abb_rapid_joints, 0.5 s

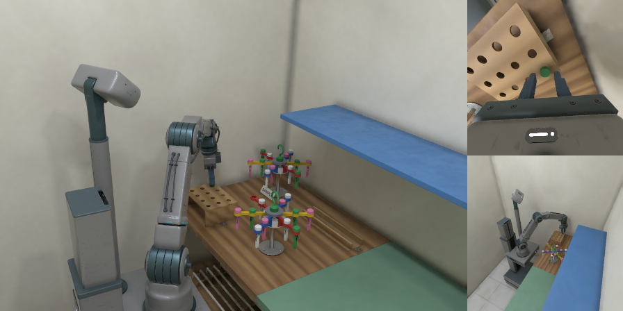R joints -55 29 -1 82 -6 67 80, 410 446 106, 10 -4 -99, 41 91 1, 35. Torso joints 377. Base. Camera -286 -1035 934, 43 81 -40, 89 -46 3
MoveAbsJ [-55.1,29.5,-1.4,81.7,-5.6,67.2,80.3], vmax, fine, tool0;
g_MoveTo 34.7;
Set_torso [376.6];
Set_base [0.0,0.0,0.0];

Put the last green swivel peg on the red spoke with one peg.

MoveAbsJ [-55.1,30.3,-1.5,83.4,-5.7,64.7,80.5], vmax, fine, tool0;
